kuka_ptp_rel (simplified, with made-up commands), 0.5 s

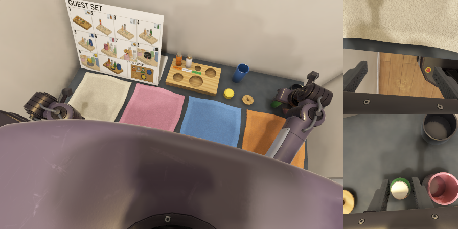R joints 6 -3 25 96 -8 -75 -10, 538 -376 851, 43 -7 -90, -15 -99 0, 36. L joints -23 -8 38 122 42 -102 -80, 210 439 842, 0 0 -100, 0 -100 0, 110. Torso joints 791. Base. Head 14 68. Camera 108 14 1477, 36 9 -93, 24 -97 0

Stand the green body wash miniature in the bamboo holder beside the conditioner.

R: PTP_REL {A1 -0.03, A2 -0.15, A3 0.07, A4 0.12, A5 -0.05, A6 0.10, A7 -0.01}
R: GRIP(24.3)
